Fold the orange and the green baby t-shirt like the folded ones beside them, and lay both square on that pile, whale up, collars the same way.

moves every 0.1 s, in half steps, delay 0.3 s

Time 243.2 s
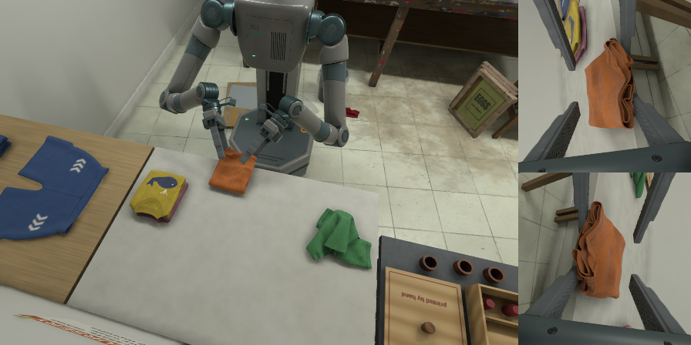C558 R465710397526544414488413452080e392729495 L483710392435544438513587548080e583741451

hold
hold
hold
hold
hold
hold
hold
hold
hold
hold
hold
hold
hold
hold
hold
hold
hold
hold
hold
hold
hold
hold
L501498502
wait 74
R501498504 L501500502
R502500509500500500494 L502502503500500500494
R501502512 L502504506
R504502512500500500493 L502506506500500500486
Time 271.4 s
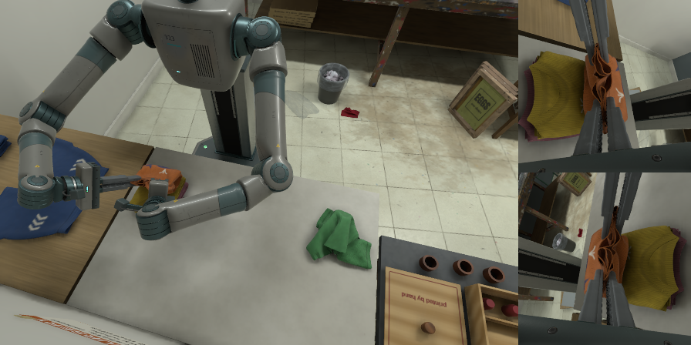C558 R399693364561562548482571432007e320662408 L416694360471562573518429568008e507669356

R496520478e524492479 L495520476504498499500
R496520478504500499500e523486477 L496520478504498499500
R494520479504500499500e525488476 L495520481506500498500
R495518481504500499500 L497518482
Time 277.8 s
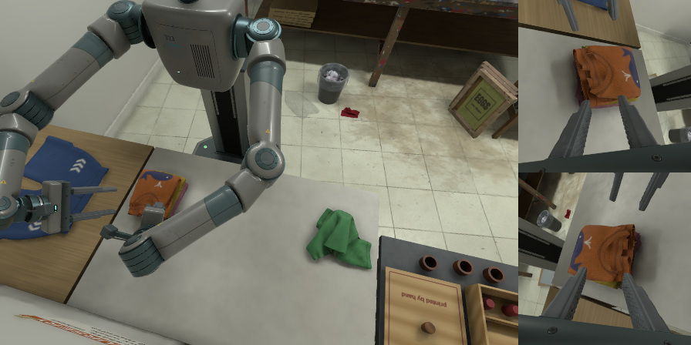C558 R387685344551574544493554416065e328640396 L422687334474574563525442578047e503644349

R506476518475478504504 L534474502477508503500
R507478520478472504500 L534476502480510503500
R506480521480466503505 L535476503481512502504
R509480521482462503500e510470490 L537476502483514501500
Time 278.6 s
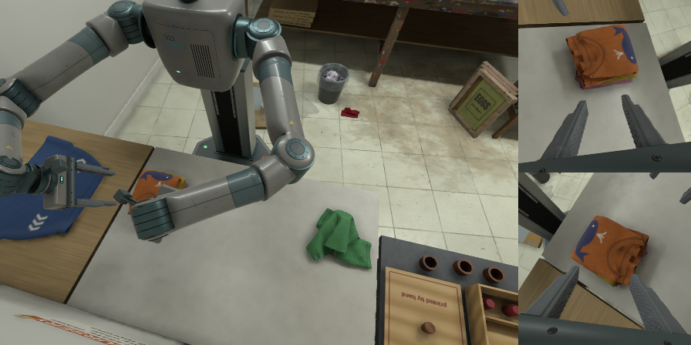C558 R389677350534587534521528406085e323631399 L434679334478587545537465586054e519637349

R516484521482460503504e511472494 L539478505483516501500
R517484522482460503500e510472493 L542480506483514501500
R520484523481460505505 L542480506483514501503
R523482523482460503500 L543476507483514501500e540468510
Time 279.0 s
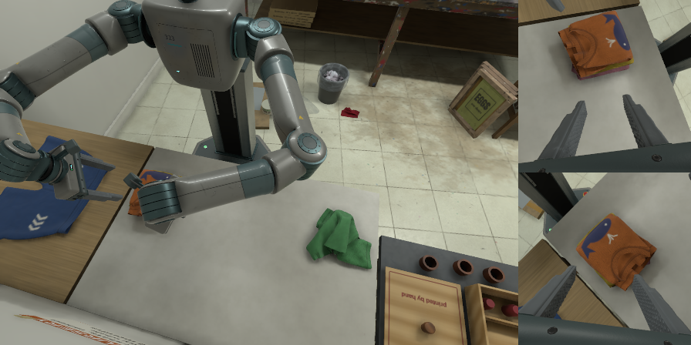C558 R391674353525591531541519411094e323627399 L440676334481591538544473586058e524635350

R524486525482460503505 L544482509482514499500e543466510
R524486525482462503500 L543482507482514499500e542464513
R525486526481462505504e509476496 L545482506483514501504
R528488527481462505500e508472497 L544482509483514501500
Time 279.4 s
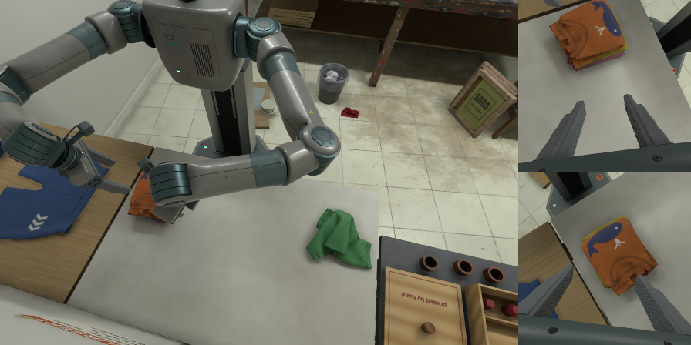C558 R395672357515596525564510423103e325622398 L449672335484595528552484584061e534630352

R528490527482460503504e509476496 L546482510483514501500
R528492527484460505500 L546486510483514501500
R527492525484462505504 L544486509484514499503
R528492524485466504500 L542488509486512501500
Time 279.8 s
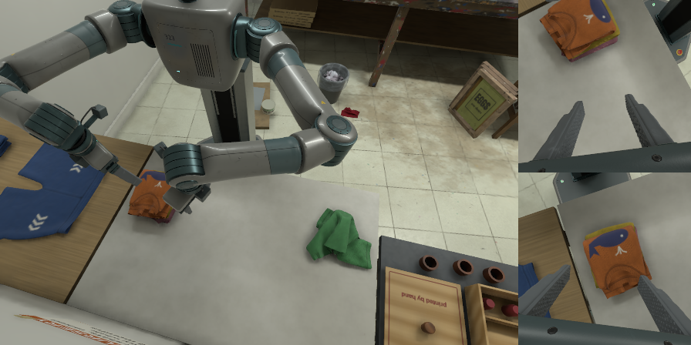C558 R400670361507598517580504440111e326617397 L457669336485597519559494580065e543625355

R527494522486468501500 L539488508487510500500
R524496522488472501500 L536490508487510500500
R520496520488476501504 L530492507489508498500
R515498516491480502500 L525494506492508499500
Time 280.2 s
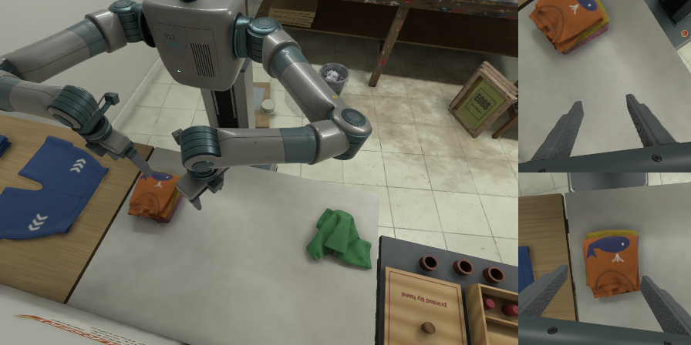C558 R405669365502600508591501458115e328615396 L465667337486598510565501576068e550624359

R512498513491484502500 L519494505493506500500
R510498510494488502500 L515494506
R507498510496492501500 L511496504496502501500
L506496505497502500500
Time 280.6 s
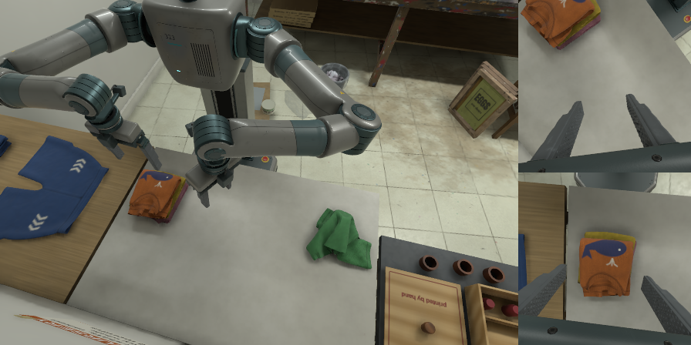C558 R408669367500600502596500471119e330615395 L470667338487599505569506572068e555624361

R501498504
hold
hold
hold
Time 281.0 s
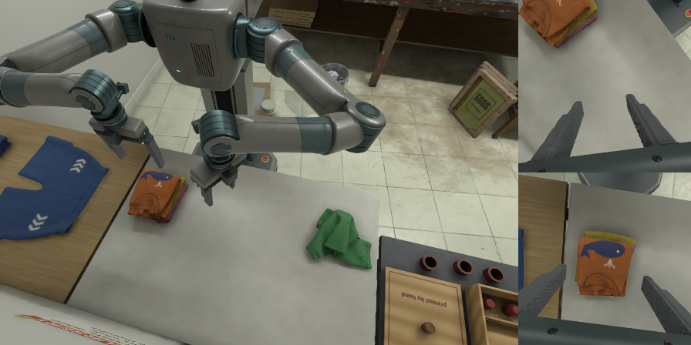C558 R409669368500600500597500475119e330614395 L471666338486599503570507571068e557624362

hold
R498498501 L496498501
R496498501
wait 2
L498498501
hold
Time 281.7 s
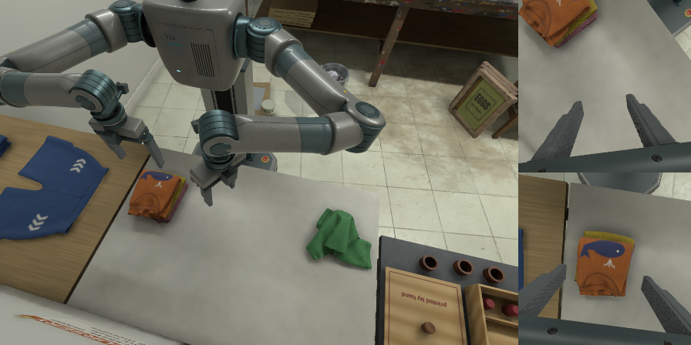C558 R409669368500600500597500474119e330614395 L471666338487599503570507571068e557624362

hold
R500508503500500500497
R499516506500500500491
R499532508
R500544510500500500489
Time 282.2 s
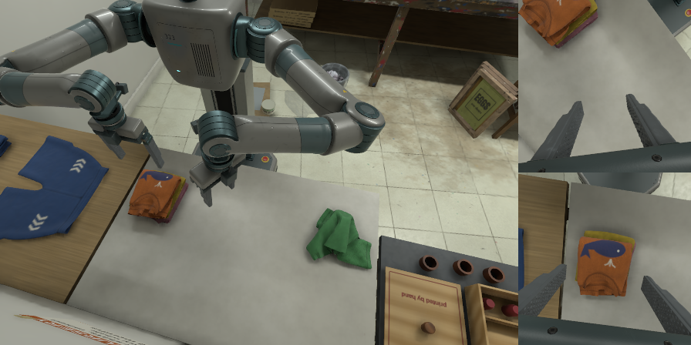C558 R409669368500600500597500474119e330614395 L471666338487599503570507571068e557624362

R500558513
R501566514500500500488
R501570514
R501570514499500498489e492540503
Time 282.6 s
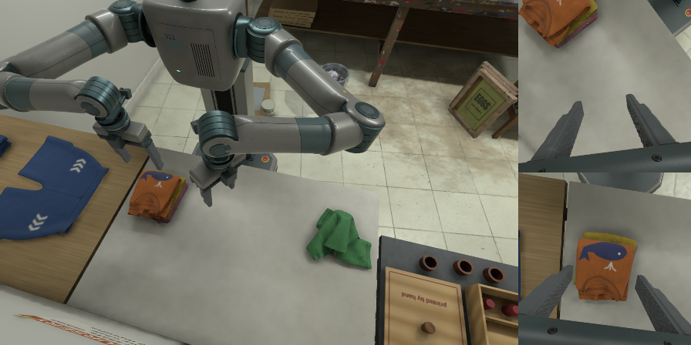C558 R409676369500600500597500475099e329619395 L471666338487599503570507571068e557624362

R500566513e494540502
R498560511500500500490
R500552510
R500548507
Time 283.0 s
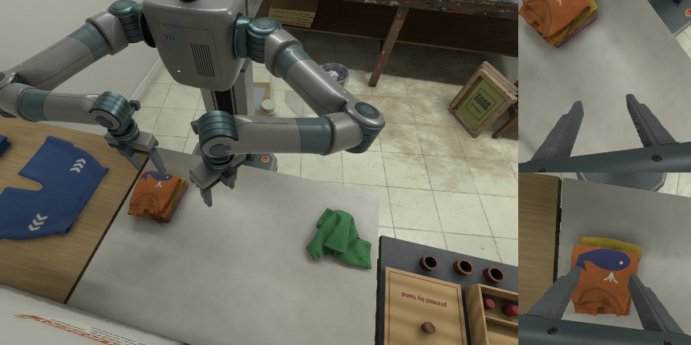C558 R410689371500600500597500475077e328626395 L471666338487599503570507571068e557624362

R499542506
R499538506
R500534503
R500532503
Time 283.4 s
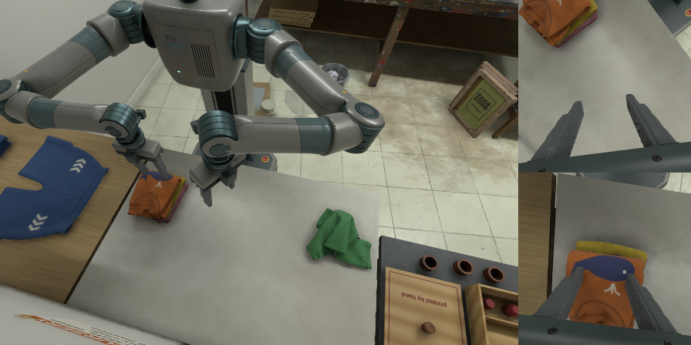C558 R410698372500600501597501475067e328633395 L471666338487599503570507571068e557624362

R500530503
R500524503
R500518503
R500514503
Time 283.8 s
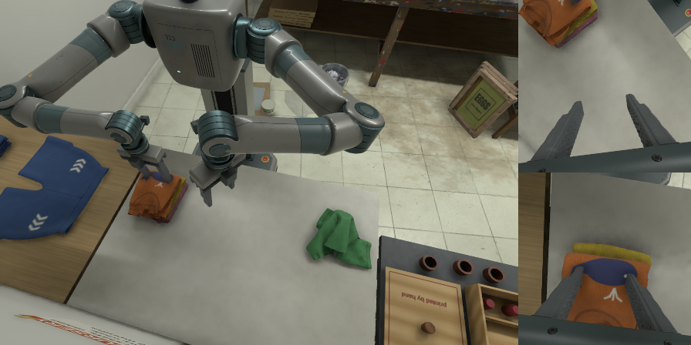C558 R410704372500600501597500475067e328636396 L471666338487599503570507571068e557624362

R498512504
hold
hold
hold
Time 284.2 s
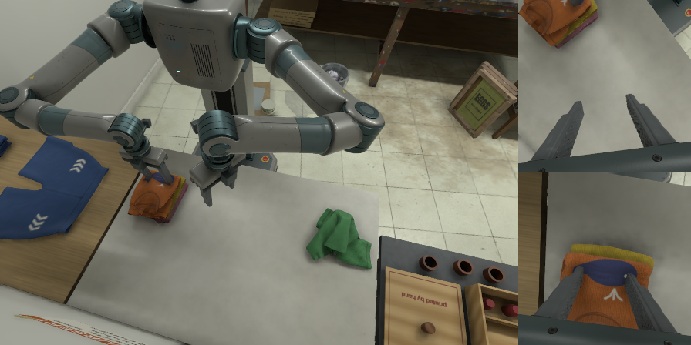C558 R410706372500600500597500475066e328638396 L471666338487599503570507571068e557624362

hold
R500508503500500500500
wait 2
R498506504
R498504504
R500498503
R500492503
R498484501
R498476501
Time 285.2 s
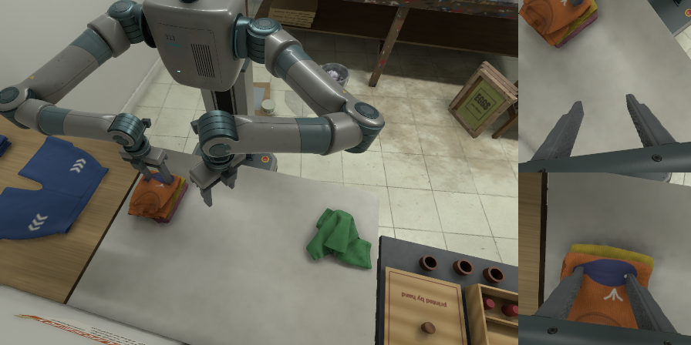C558 R410706372500600500597500475066e328638396 L471666338487599503570507571068e556624362

R500468500
R502464499
R502460499
R499458498500500500508
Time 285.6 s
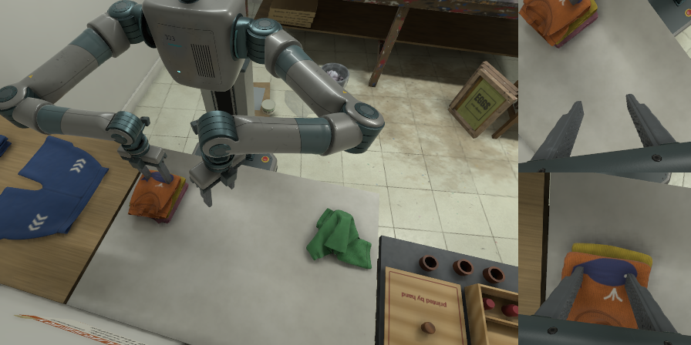C558 R410702372500600500597500475067e328636396 L471666338487599503570507571068e557624362

R500456497
R500452497500500500514
R501446494
R501442494500500500509
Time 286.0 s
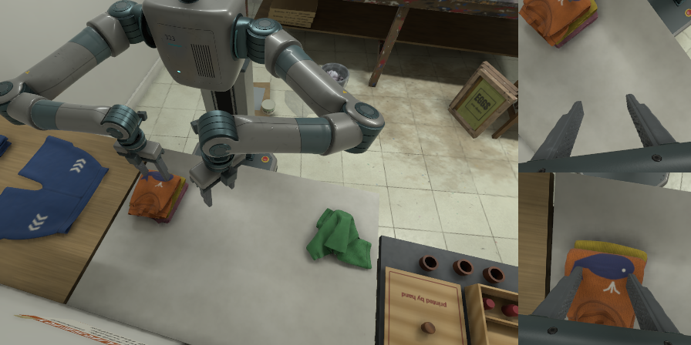C558 R410695371500600500597500475075e329631395 L471666338487599503570507571068e557624362

R501436492
R501434492500500500509
R502430489e510450497
R502432489500500500506e509454498
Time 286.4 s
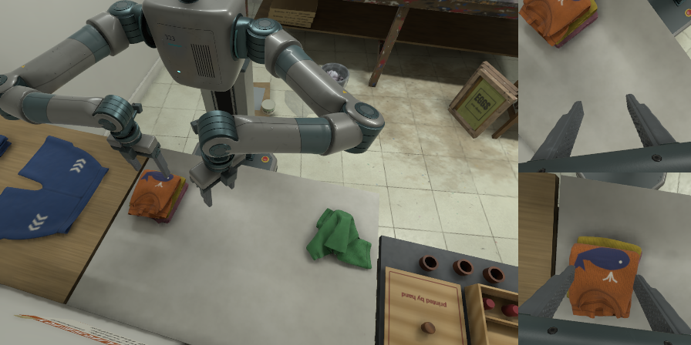C558 R410686370500600500597500475093e329625395 L471666338487599503570507571068e557624362

R501438492
R501448494
R499462496
R500474497
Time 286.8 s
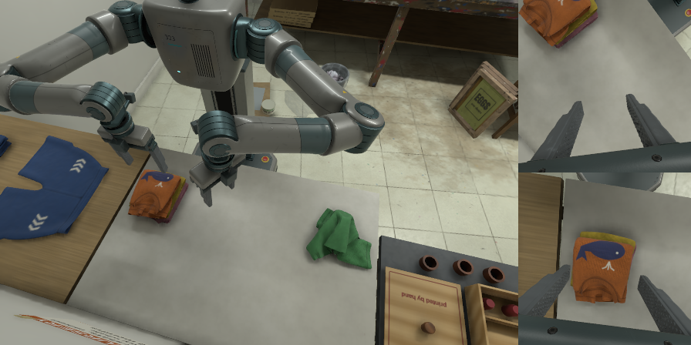C558 R411674368500600500597500475108e331617394 L471666338487599503570507571068e557624362

hold
R498494501500500500503
hold
hold
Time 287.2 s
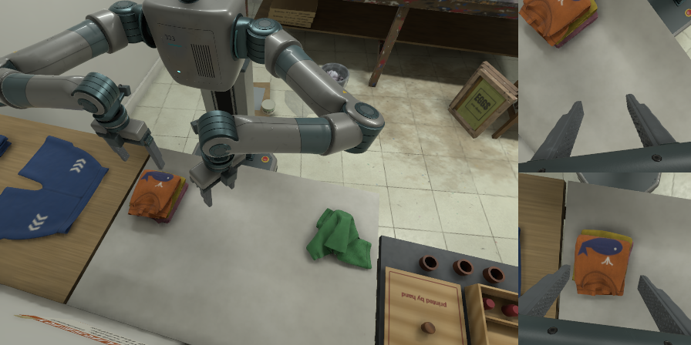C558 R411669367500600500597500475108e332614394 L471666338487599503570507571068e557624362

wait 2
R498506504500500500497
R497516502500500500491
R495532504
R494546502499500498491
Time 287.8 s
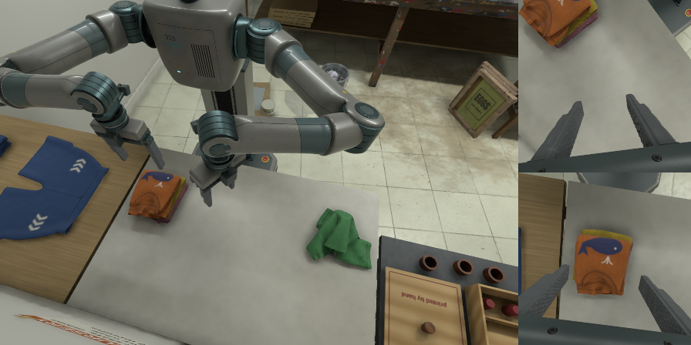C558 R411669367500600500597500475111e332614394 L471666338487599503570507571068e557624362

R494558505
R492568506500500500491
R491570504
R492570503500500500491
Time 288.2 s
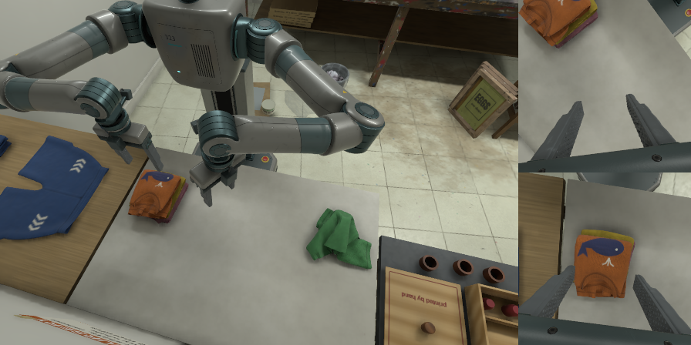C558 R410675367500600500597500474093e330619394 L471666338487599503570507571068e557624362

R494564505
R494560505500498500491
R495552504
R497546502
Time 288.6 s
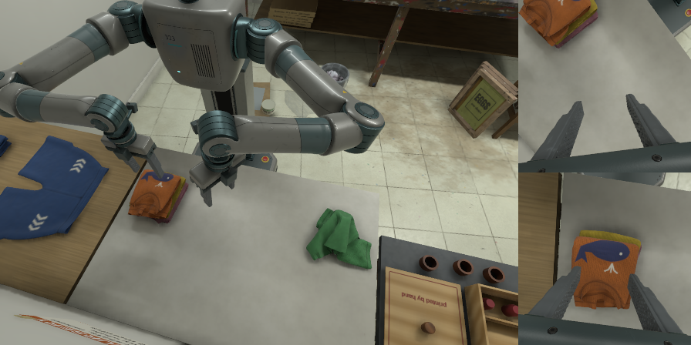C558 R409686367500600501597500474075e329625395 L471666338487599503570507571068e557624362

R497540502
R497536502
R500532503
R500530503
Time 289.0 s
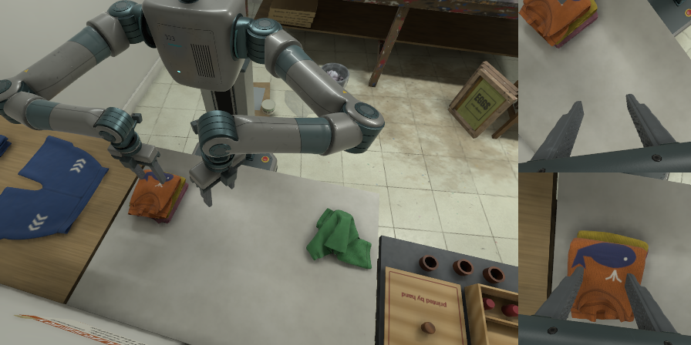C558 R408696367500600501597500475066e329632395 L471666338487599503570507571068e557624362

R500526503
R498522501
R498516501
R498512501
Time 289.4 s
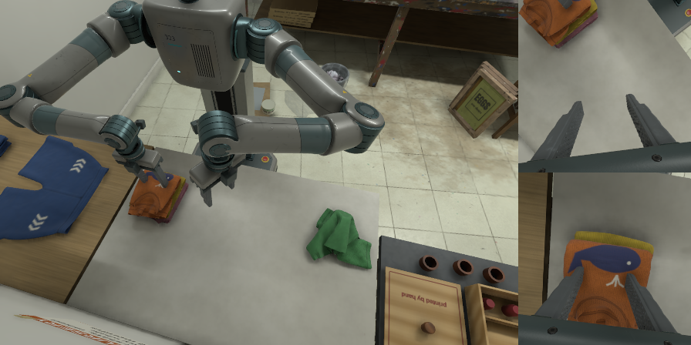C558 R408703367500600501597500475066e329637396 L471666338487599503570507571068e557624362

R500508503
hold
hold
hold
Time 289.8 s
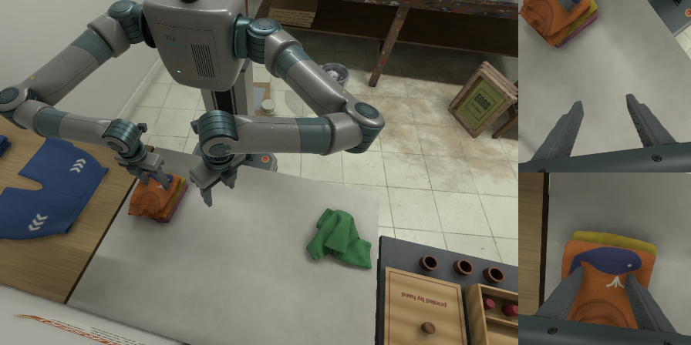C558 R408705367500600501597500475066e328638396 L471666338487599503570507571068e557624362

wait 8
R498504504
R499504506
R500504507
R502504509e503496498
R502504509
R501504512500500500500
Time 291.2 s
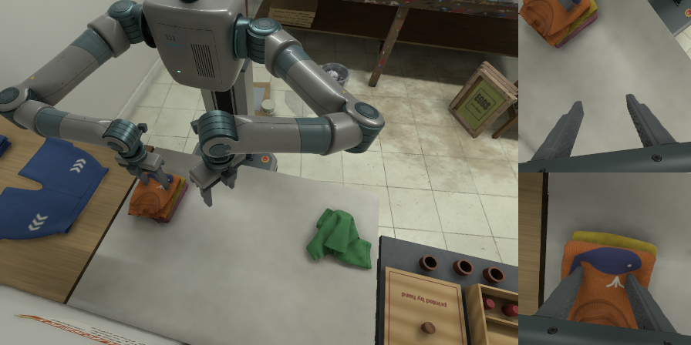C558 R408706367500600500597500475066e328638396 L471666338487599503570507571068e556624362

hold
R500504510
R502504509
hold
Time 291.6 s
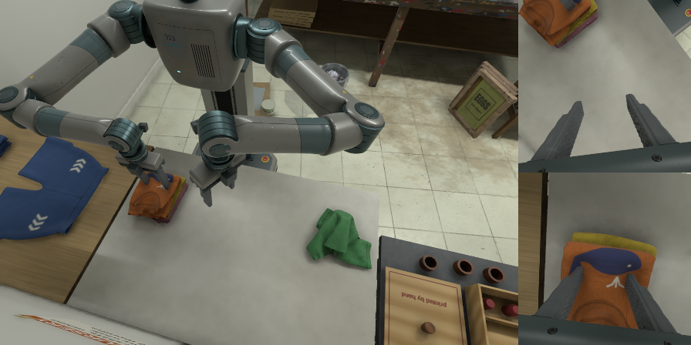C558 R409706368500600500597500475066e328637396 L471666338487599503570507571068e557624362

hold
hold
hold
hold
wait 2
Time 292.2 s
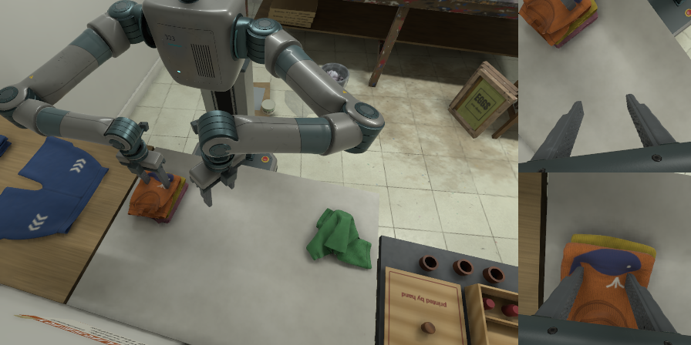C558 R409706368500600499597500475066e328637396 L471666338487599503570507571068e557624362

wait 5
R500504503
R497504500
R496502498
R496502495
hold
R496500498
R497498500
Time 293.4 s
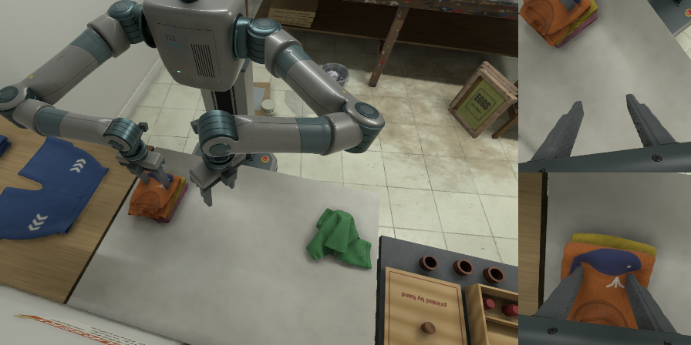C558 R409706368500600500597500475066e328637396 L471666338487599503570507571068e557624362

R497494500
R498490501
R498484501
R498476501
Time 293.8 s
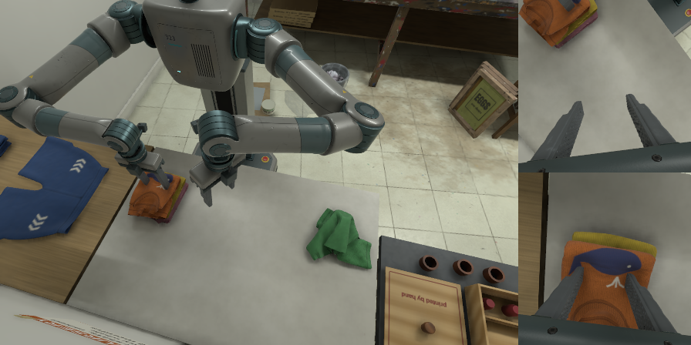C558 R408705368500600500597500475066e328637396 L471666338487599503570507571068e556624362

R500470503
R500466503
R500464503500500500507
R501462502
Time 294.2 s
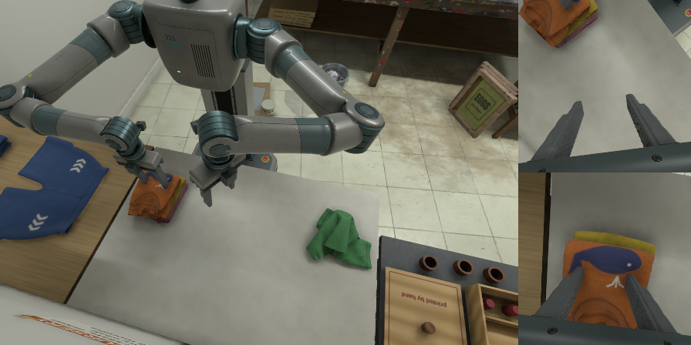C558 R408702367500600500597500475066e328635396 L471666338487599503570507571068e556624362

R501458502500500500506
R503452500
R504444499500500500507
R504438499
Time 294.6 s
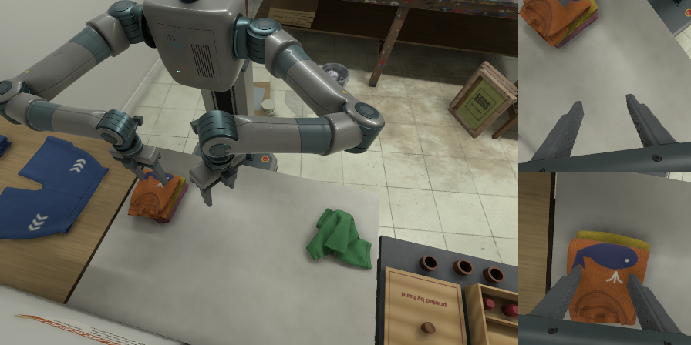C558 R408695367500600500597500475080e328631395 L471666338487599503570507571068e557624362

R506432498500500500507
R508428497
R510424497500500500505
R510430497
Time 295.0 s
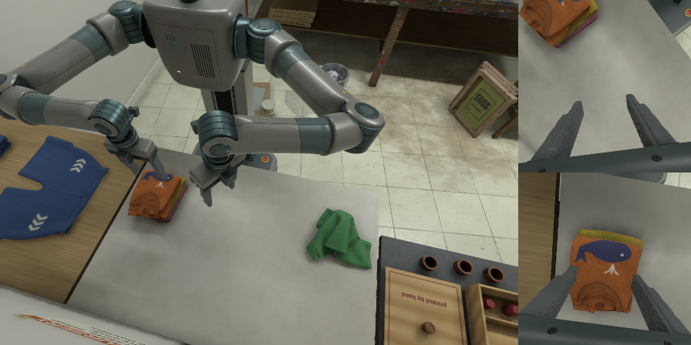C558 R409685367500600500597500475093e330625395 L471666338487599503570507571068e557624362

R509438498
R504452499
R502466499
R501482502
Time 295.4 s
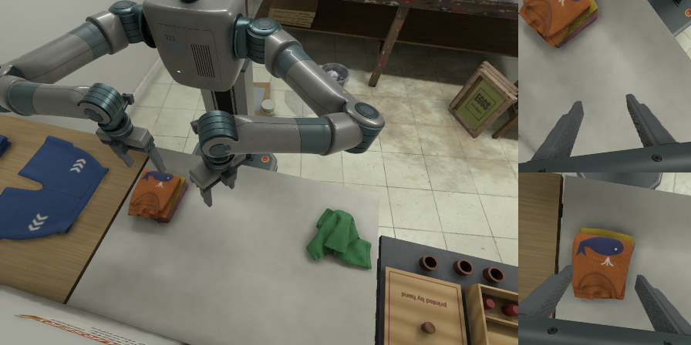C558 R411673366500600500597500475098e332617394 L471666338487599503570507571068e557624362

R500490503
hold
hold
hold
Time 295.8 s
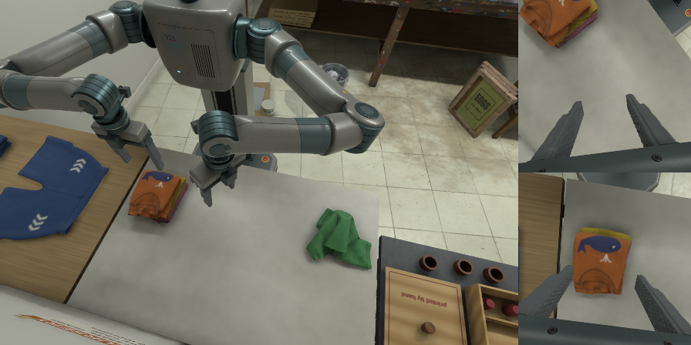C558 R412669365500600500597500475098e333615393 L471666338487599503570507571068e557624362

hold
B500505500
B499514500
B498525500
B497535500
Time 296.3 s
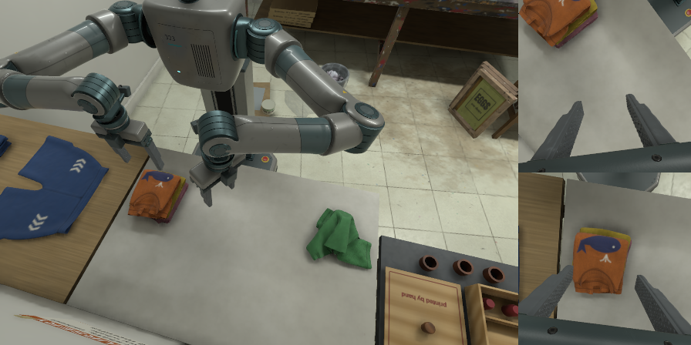C558 R412669366500600500597500475098e333615393 L471666338487599503570507571068e557624362

B496544500
B496552500
B496558500
B495562500
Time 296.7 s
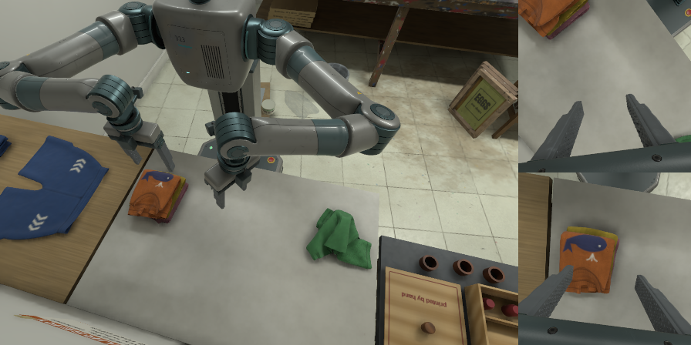C558 R426669363500600500597500475098e347615391 L485666335487599503570507571068e571624360

B495566500
B495568501
B495568501
B494567500
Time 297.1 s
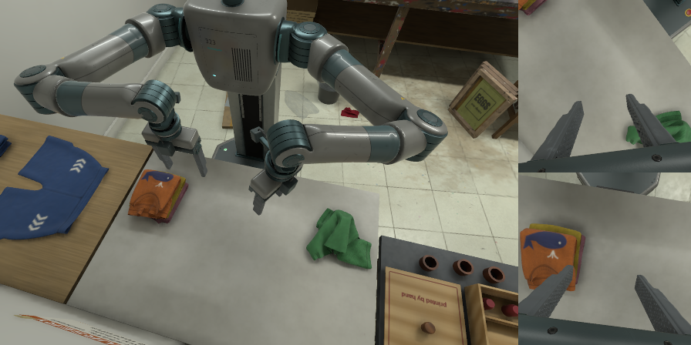C558 R452669358500600500597500475098e373615386 L511666331487599503570507571068e597624355

B495564500
B495560500
B496554500
B496546500
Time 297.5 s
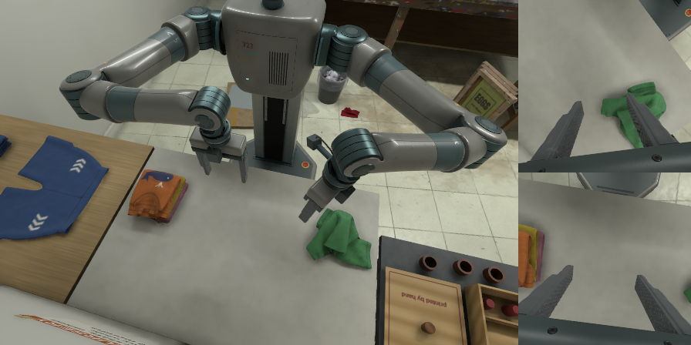C558 R481669353500600500597500475098e402615381 L540666325486599503570507572068e626624350

B497538501
B498529501
B499519500
B499508500
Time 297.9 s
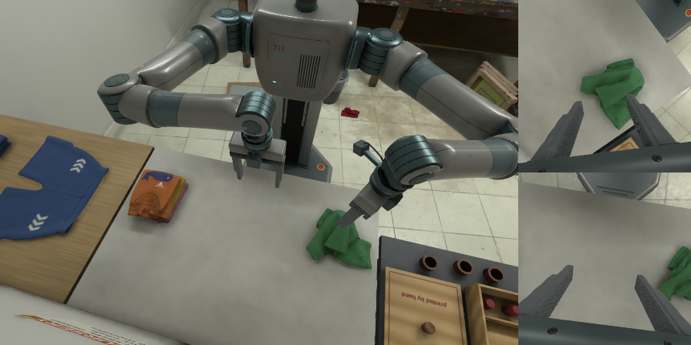C558 R500669350500600500597500475098e418615378 L559666322486599503569507572068e642624347

hold
hold
hold
hold
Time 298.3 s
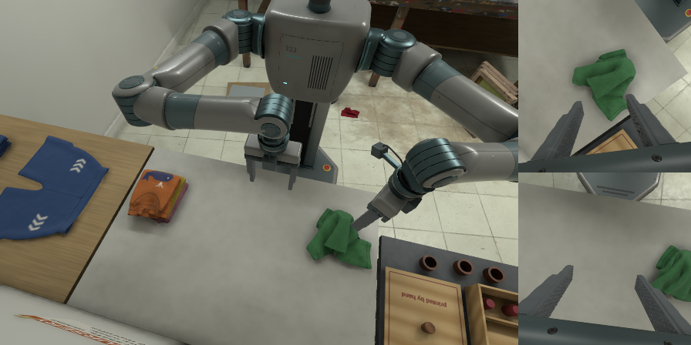C558 R506669349500600500597500475098e427615377 L565666321486599503569507572068e651624345

hold
L500498503
hold
hold
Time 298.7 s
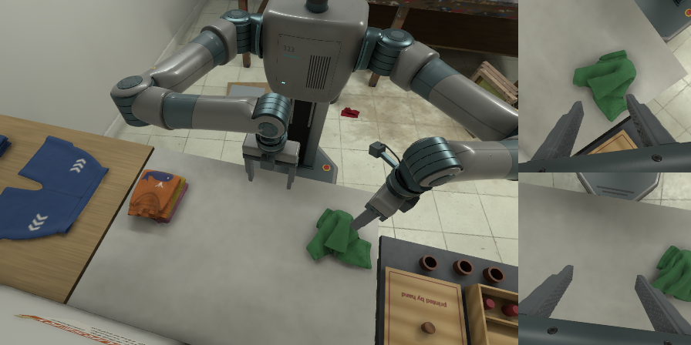C558 R506669349500600500597500475098e427615376 L565666321486599503569507572068e651624346

R504500499 L503498500500502500500
R512502496500500500497 L509498498498504501500
R523504490 L515498493498508501500
R529506485500500503497 L521500491498512501497
